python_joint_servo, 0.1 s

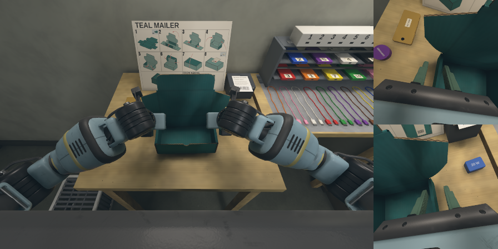R joints 65 29 -60 116 21 -94 63, 519 -116 932, 62 0 -79, 1 -100 0, 40. L joints 62 28 -57 117 19 -97 62, 513 121 932, 62 2 -79, 2 -100 0, 37. Torso joints 469. Base. Head 0 52. Camera 148 0 1381, 62 0 -78, 0 -100 0
right.servo_j([1.130, 0.499, -1.048, 2.019, 0.371, -1.637, 1.096])
right.gripper.move(0.040)
left.servo_j([1.081, 0.481, -0.996, 2.040, 0.333, -1.687, 1.084])
left.gripper.move(0.037)
torso.move(0.469)
base.move(0.000, 0.000, 0.000)
head.move(0.000, 0.900)

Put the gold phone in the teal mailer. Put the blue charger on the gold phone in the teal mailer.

right.servo_j([1.157, 0.594, -0.987, 2.074, 0.501, -1.651, 1.051])
right.gripper.move(0.044)
left.servo_j([1.094, 0.567, -0.918, 2.096, 0.450, -1.716, 1.041])
left.gripper.move(0.038)
head.move(0.003, 0.900)
